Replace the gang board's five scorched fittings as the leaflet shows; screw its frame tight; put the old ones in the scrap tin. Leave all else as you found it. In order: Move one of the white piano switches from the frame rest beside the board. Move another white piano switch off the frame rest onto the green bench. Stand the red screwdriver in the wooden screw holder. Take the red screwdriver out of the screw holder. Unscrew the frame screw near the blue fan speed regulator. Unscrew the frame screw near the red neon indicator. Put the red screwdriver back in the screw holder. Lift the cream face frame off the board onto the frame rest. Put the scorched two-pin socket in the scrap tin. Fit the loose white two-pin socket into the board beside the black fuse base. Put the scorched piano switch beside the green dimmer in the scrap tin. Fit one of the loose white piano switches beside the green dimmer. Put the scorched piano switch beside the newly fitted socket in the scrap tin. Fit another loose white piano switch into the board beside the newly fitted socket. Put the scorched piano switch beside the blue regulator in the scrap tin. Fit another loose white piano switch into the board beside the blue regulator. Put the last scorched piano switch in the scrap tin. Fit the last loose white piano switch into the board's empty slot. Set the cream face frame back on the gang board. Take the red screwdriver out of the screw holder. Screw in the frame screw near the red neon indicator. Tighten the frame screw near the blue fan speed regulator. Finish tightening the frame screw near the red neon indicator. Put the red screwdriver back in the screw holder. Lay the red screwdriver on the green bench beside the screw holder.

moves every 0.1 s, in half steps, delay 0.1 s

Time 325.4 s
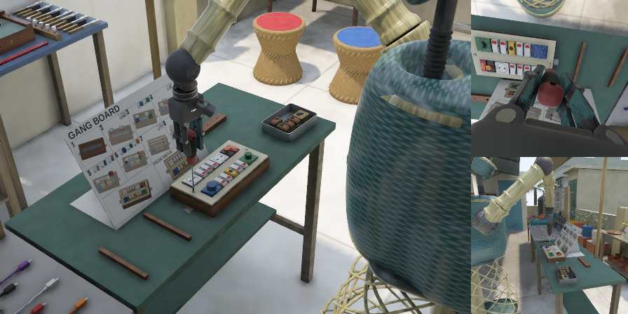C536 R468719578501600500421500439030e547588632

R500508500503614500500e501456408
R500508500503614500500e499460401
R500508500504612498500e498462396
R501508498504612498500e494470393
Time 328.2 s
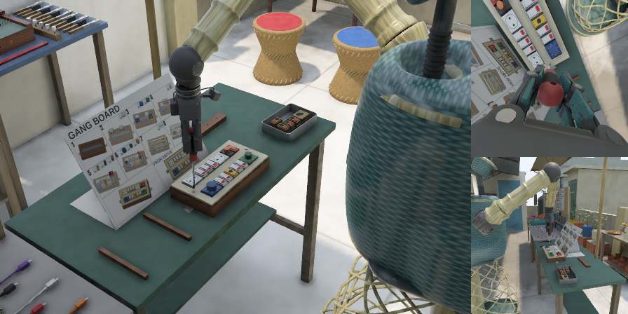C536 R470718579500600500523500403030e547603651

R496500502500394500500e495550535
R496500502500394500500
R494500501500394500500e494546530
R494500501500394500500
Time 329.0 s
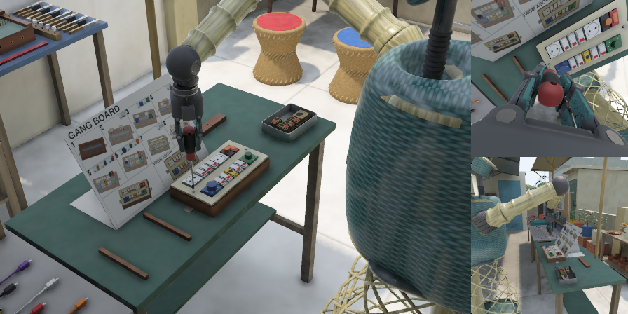C536 R468718580500600500597500526030e545622664

R498500496500394500500e492538514
R497500493500394500500
R499500494500396500500e493534510
R500500493500394500500
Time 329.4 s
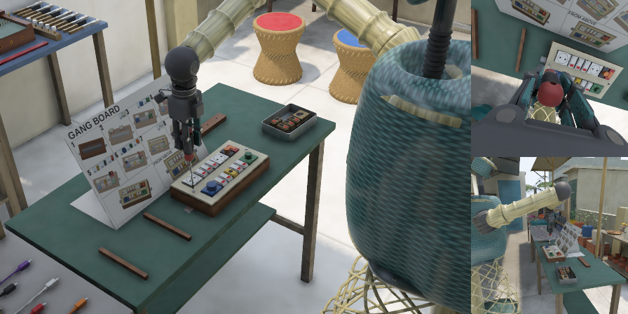C536 R467718579500600500549500587030e543630667

R502500494500394500500e494532508
R502500494500394500500
R502500494500408500500e496528509
R502500497500448500500
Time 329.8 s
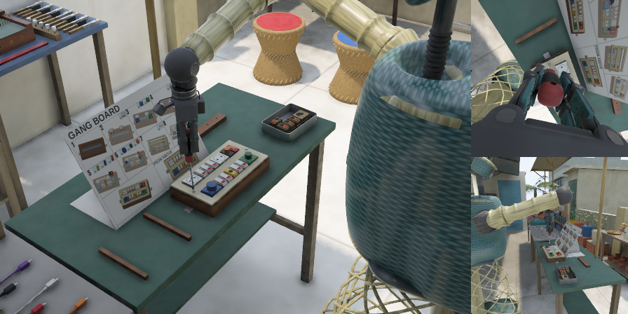C536 R467718577500600500472500596030e542637669

R501500498500484500500
R500500500500498500500
hold
hold
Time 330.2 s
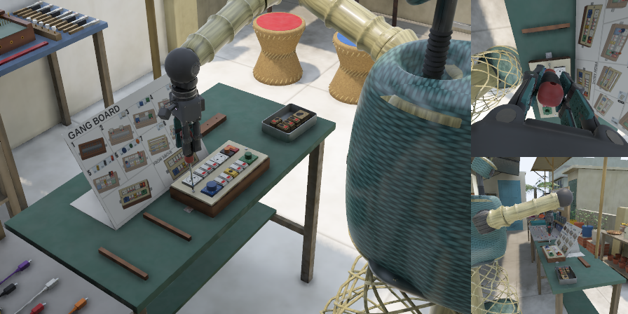C536 R468718577500600500450500587030e542639669

R502500501
R502504501
R502510501
R500514500
hold
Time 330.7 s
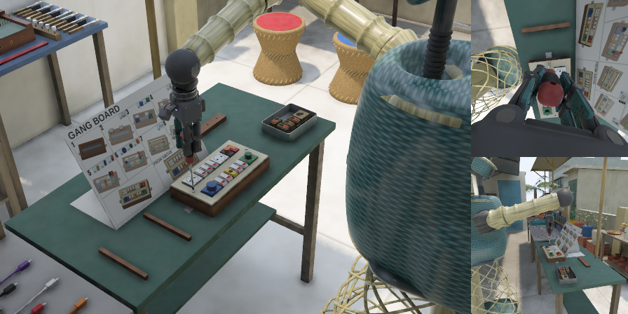C536 R468720577500600500450500587030e542639670

hold
R499506502500544500500e500496497
R498506503500588500500
R499506504500604500500e503476492
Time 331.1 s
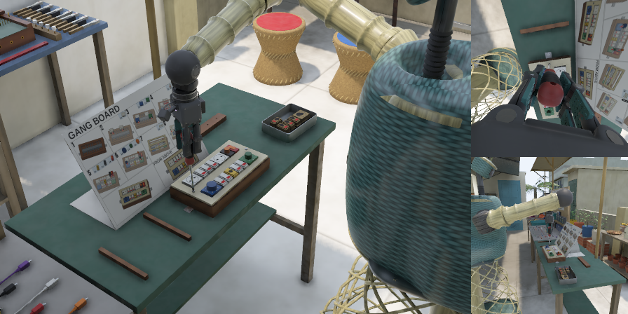C536 R468720577500600500461500592030e542639670

R500506503500606500500
R500506503500608500500e502474490
R502506501501608498500
R502506501501608498500e502470487
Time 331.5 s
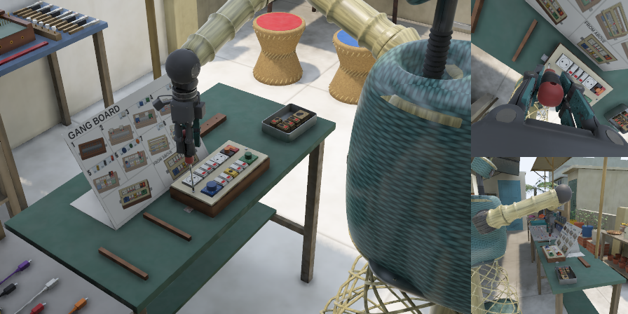C536 R468720579500600499538501592030e543633668

R504506501500606500500e504472488
R504506501500606500500e503470485
R503506500500608500500e501466481
R501506498501608498500
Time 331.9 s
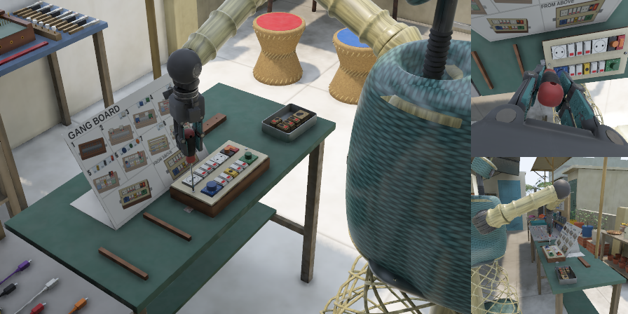C536 R468720579499600500593501538030e544626665

R501506498501608498500e500462476
R501506498500608500500
R501506498500606500500e501462474
R500506497500606500500
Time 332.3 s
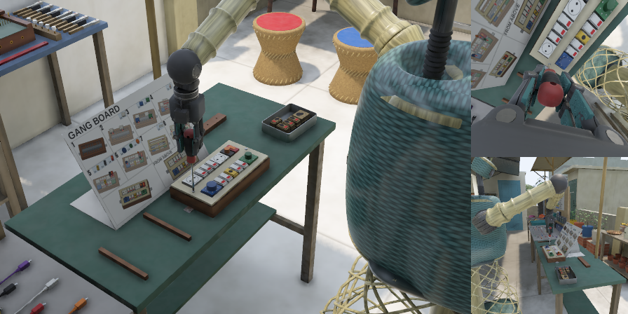C536 R469720579500600500591500459030e545617660

R500506497500608500500e500458468
R500506497502608501500e501458464
R500506497502610501500
R498506499500612500500e502450452
